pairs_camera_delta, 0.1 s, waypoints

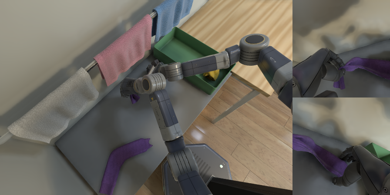R 38 -108 873, -5 40 91, -47 -82 34, 64, tips 15 7 125, 21 86 126, 4 86 125, -13 87 122, -27 89 109. L -69 -35 780, 2 33 94, 93 34 -14, 1, tips 16 -42 123, 20 -58 125, 4 -58 125, -13 -54 121, -27 -55 109. Camera 775, -3 -40 -92

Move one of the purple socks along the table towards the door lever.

R: position x=-1 y=-1 z=-1 grip=-2 thumb thumb_x=+0 thumb_y=+2 thumb_z=-1 index index_x=+0 index_y=-2 index_z=+0 middle middle_x=+0 middle_y=-2 middle_z=+0 ring ring_x=+0 ring_y=-2 ring_z=+0 little little_x=+0 little_y=-2 little_z=+0 | L: position x=+0 y=+0 z=+0 grip=-1 thumb thumb_x=+0 thumb_y=-6 thumb_z=-3 index index_x=+0 index_y=+6 index_z=-2 middle middle_x=+0 middle_y=+1 middle_z=+0 ring ring_x=+0 ring_y=-1 ring_z=+0 little little_x=+0 little_y=+0 little_z=+0
